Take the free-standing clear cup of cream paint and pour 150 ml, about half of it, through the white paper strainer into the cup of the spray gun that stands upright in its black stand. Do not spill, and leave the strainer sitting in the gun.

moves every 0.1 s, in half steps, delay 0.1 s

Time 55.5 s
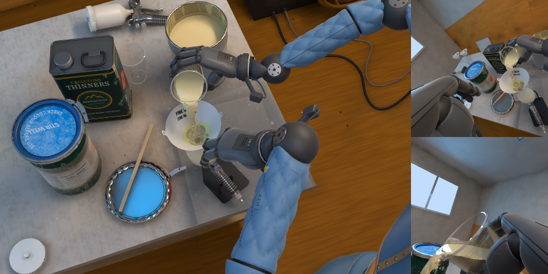C562 R468779432421560488440430538049t516510623i526577624m506576625r485579621e590740448 L501745362500600500589500455096t517513622i529394623m506393625r482393621e502713276

R504492496512500502500
R502492496512500502500
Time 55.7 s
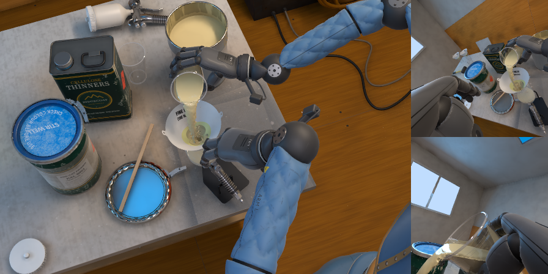C562 R468779431421561491440427534049t516510623i526577624m506576625r485579621e590739448 L501745362500600500589500455096t517513622i529394623m506393625r482393621e502713276

R502494496512500500500
R502494494510500500500
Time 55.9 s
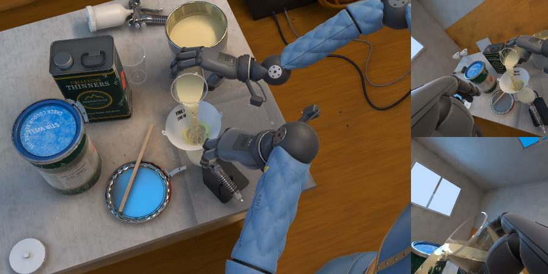C562 R468778431421561493441426532049t516510623i526577624m506576625r485579621e589739447 L501745362500600500589500455096t517513622i529394623m506393625r482393621e502713276

R502494494510500500500
R504496496510500500500
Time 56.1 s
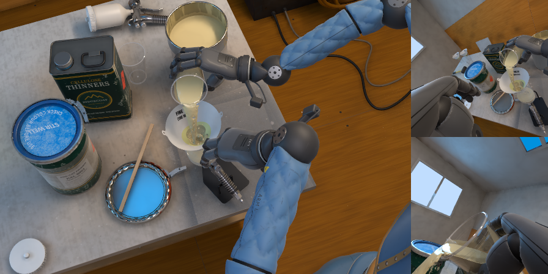C562 R468778431421561495441425529049t516510623i526577624m506576625r485579621e589738447 L501745362500600500589500455096t517513622i529394623m506393625r482393621e502713276

R504496496508500502500
R502496496508500502500
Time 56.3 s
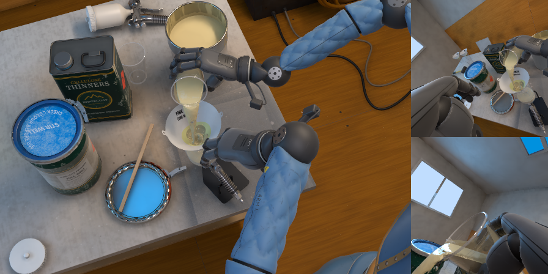C562 R468778431421561498441424526049t516510623i526577624m506576625r485579621e589738447 L501745362500600500589500455096t517513622i529394623m506393625r482393621e502713276

R502496496
hold
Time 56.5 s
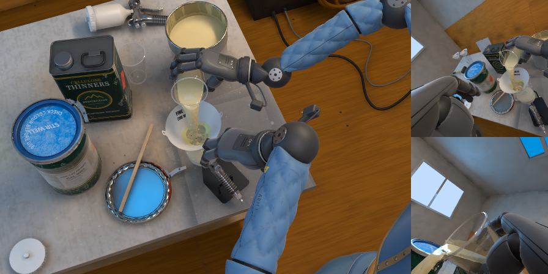C562 R468778431420560499441423524049t516510623i526577624m506576625r485579621e589738447 L501745362500600500589500455096t517513622i529394623m506393625r482393621e502713276

hold
hold
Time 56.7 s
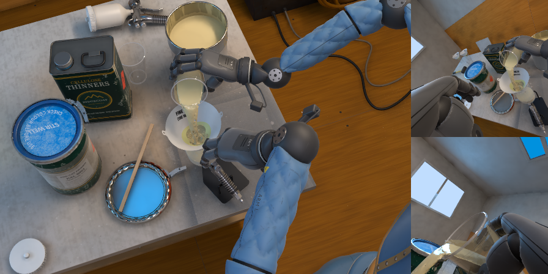C562 R468778431420560499441423524049t516511623i526577624m506576625r485579621e589738447 L501745362500600500589500455096t517513622i529394623m506393625r482393621e502713276

hold
hold
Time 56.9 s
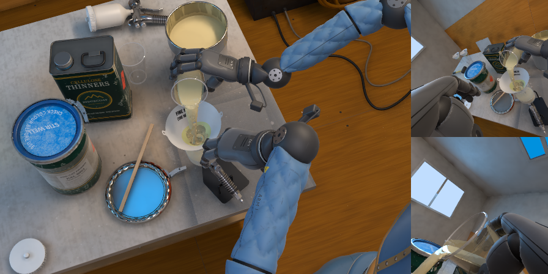C562 R468778431420560499441423524049t516511623i526577624m506576625r485579621e589738447 L501745362500600500589500455096t517513622i529394623m506393625r482393621e502713276

hold
hold
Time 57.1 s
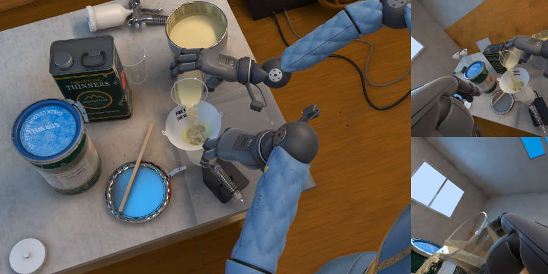C562 R468778431420560499441423524049t516511623i526577624m506576625r485579621e589738447 L501745362500600500589500455096t517513622i529394623m506393625r482393621e502713276

hold
hold
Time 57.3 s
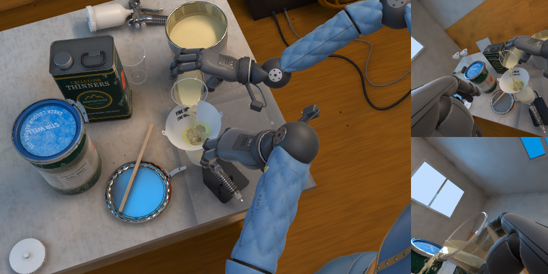C562 R468778431420560499441423524049t516511623i526577624m506576625r485579621e589738447 L501745362500600500589500455096t517513622i529394623m506393625r482393621e502713276

hold
R502496498498500500500
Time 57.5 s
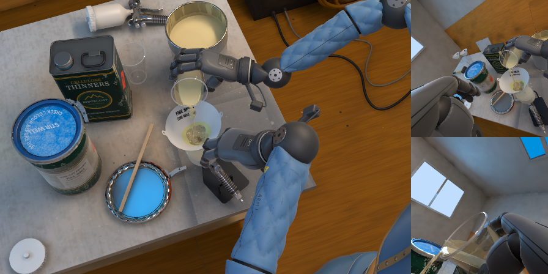C562 R468778431420560499441423524049t516511623i526577624m506576625r485579621e589738447 L501745362500600500589500455096t517513622i529394623m506393625r482393621e502713276

R502496500490500498500
R502498504482500498500
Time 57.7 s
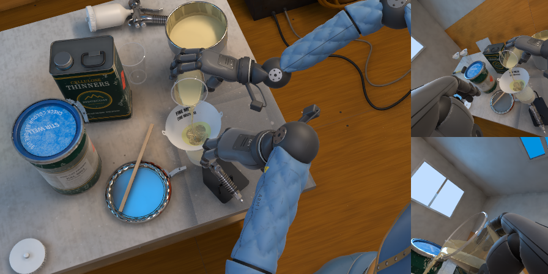C562 R468778431421561497441424527049t516511623i526577624m506576625r485579621e589738447 L501745362500600500589500455096t517513622i529394623m506393625r482393621e502713276

R502500506476500498500
R502504506470500498500
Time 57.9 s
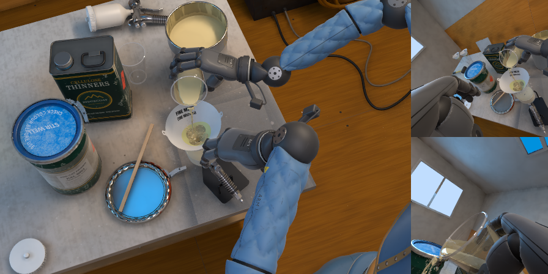C562 R468779431421561492440427533049t517511623i526577624m506576625r485579621e590740447 L501745362500600500589500455096t517513622i529394623m506393625r482393621e502713276

R502502504472500498500
R504504502478500498500
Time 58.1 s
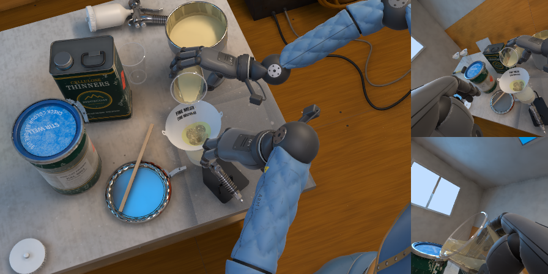C562 R468779432421560486440431540049t516511623i526577624m506576625r485579621e590741448 L501745362500600500589500455096t517513622i529394623m506393625r482393621e502713276

R502500500488500500500
R502498498496500500500
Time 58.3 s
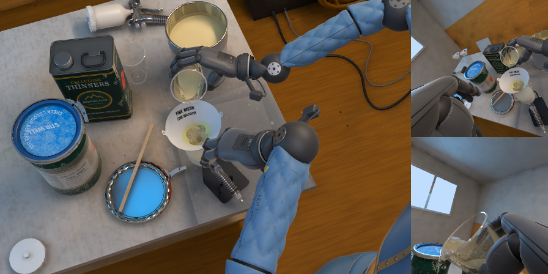C562 R468780432422559482440434545049t516511623i526577624m506576625r485579621e591742448 L501745362500600500589500455096t517513622i529394623m506393625r482393621e502713276

hold
hold
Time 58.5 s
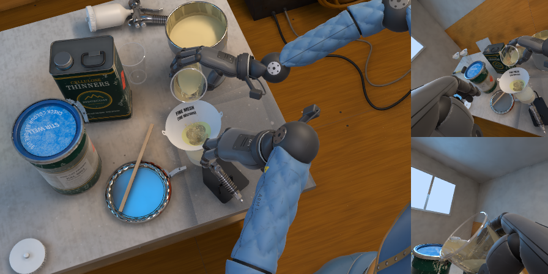C562 R468780432422559481440434545049t516511623i526577624m506576625r485579621e591742448 L501745362500600500589500455096t517513622i529394623m506393625r482393621e502713276

hold
hold
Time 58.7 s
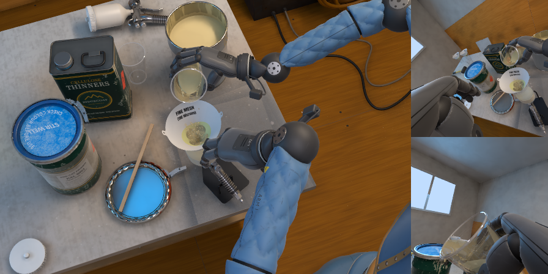C562 R468780432422559481440434545049t516511623i526577624m506576625r485579621e591742448 L501745362500600500589500455096t517513622i529394623m506393625r482393621e502713276

R502496496
R502494496
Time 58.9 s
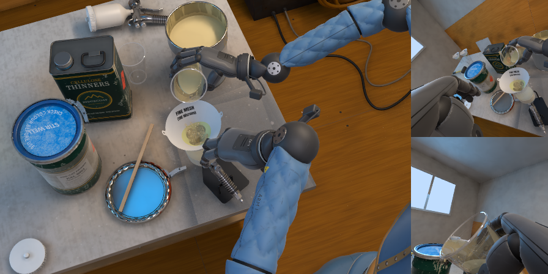C562 R468780432422559481440434545049t516511623i526577624m506576625r485579621e591742448 L501745362500600500589500455096t517513622i529394623m506393625r482393621e502713276

hold
R504496498
